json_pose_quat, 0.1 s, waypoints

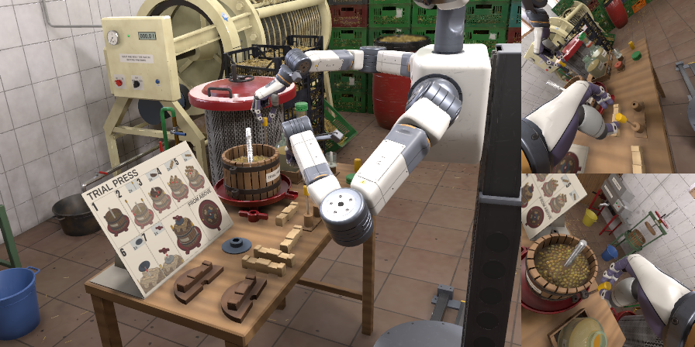R 631 -161 1037, 11 0 -99, 90 43 9, 10, tips 16 35 124, 25 59 125, 7 61 125, -10 43 56, -22 42 51. L 415 104 952, 4 -14 -99, -27 95 -14, 36, tips 15 -21 125, 24 -72 126, 6 -72 126, -10 -40 66, -21 -39 60. Base. Camera 25 1417 1530, 35 -86 -38, -93 -35 -7
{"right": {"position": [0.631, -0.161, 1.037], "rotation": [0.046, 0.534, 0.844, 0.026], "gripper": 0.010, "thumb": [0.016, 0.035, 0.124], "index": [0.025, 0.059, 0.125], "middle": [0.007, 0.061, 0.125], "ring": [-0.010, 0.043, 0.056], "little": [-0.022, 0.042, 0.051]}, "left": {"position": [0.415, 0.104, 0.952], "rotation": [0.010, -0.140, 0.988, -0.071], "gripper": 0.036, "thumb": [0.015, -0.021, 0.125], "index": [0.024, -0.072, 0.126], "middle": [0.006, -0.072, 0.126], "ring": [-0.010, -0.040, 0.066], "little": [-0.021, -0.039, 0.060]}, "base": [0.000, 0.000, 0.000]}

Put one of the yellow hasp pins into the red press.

{"right": {"position": [0.630, -0.159, 0.989], "rotation": [0.054, 0.708, 0.704, 0.016], "gripper": 0.000, "thumb": [0.017, 0.046, 0.121], "index": [0.023, 0.054, 0.124], "middle": [0.006, 0.055, 0.123], "little": [-0.021, 0.041, 0.052]}, "left": {"rotation": [0.016, -0.143, 0.987, -0.074], "gripper": 0.035, "thumb": [0.015, -0.021, 0.124], "index": [0.024, -0.072, 0.125], "middle": [0.006, -0.073, 0.125], "ring": [-0.010, -0.040, 0.067], "little": [-0.020, -0.039, 0.060]}}
